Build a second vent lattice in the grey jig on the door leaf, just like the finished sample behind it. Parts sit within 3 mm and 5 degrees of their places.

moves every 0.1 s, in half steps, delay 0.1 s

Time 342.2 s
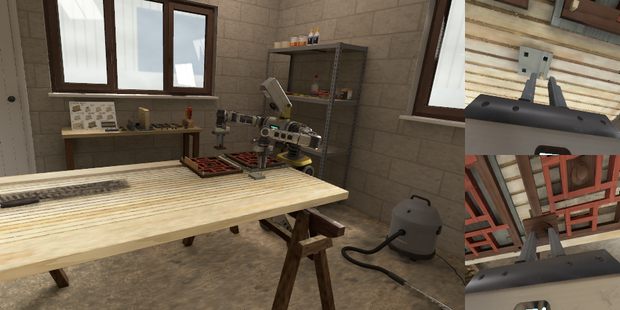C515 R486611730500600500414500449024e502570799 L551625659499600500586501551024e623581661

L509530485
L504538493
L501534498500500498500
L500524500
L500512502
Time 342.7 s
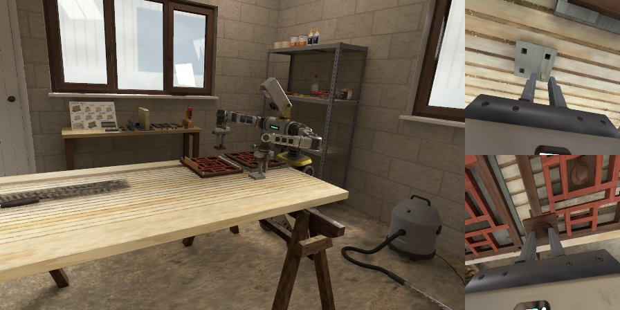C515 R486612730500600500414500449024e502570799 L553633657500600500586500551024e625583661

hold
L500500500
hold
L500500500500500500476
hold
hold
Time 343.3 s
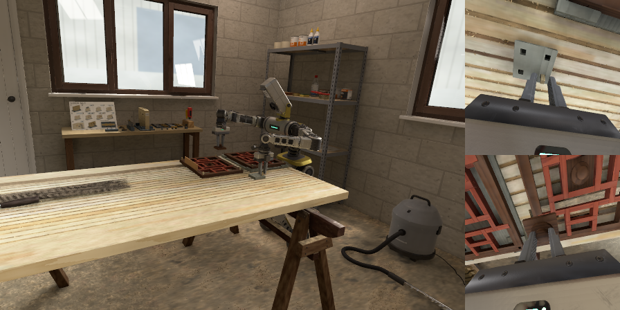C515 R486612730500600500414500449024e502570799 L553634657500600500586500551010e625584661

hold
R504500501 L500496500
R519502503 L500476500
R541506506 L498452500500502500500
R569510512 L491432504500516500500
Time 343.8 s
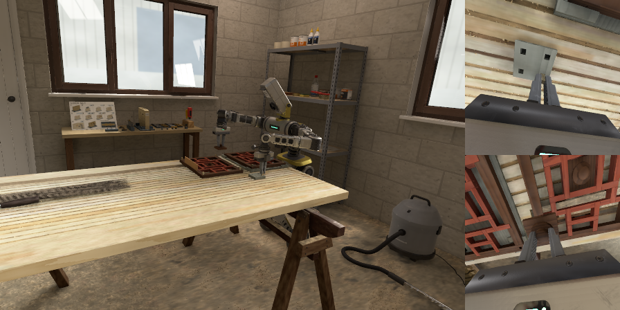C515 R487612730500600500414500449024e501570800 L553632657500600500586500551007e625583661

R588514515 L481426507500532500500
R595516516 L465438515500550500500
R595516516 L449460521500560500500
R596516515 L438478526500564500500e436480510
R599516517 L434488526500566500500e433486512
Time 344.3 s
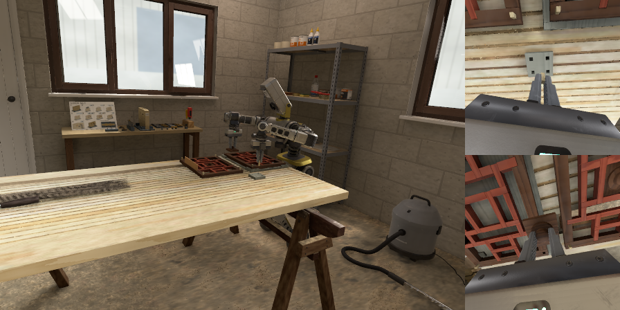C515 R510615734499600500414499449024e499572804 L546616660500600500598500519007e616578662

R597518517 L432494527500566500500e434492516
R595520516 L435500528500566500500
R595524516500500498500 L436502526500564500500
R588524515 L440500523500558502500
R566522510 L457500517499542502500
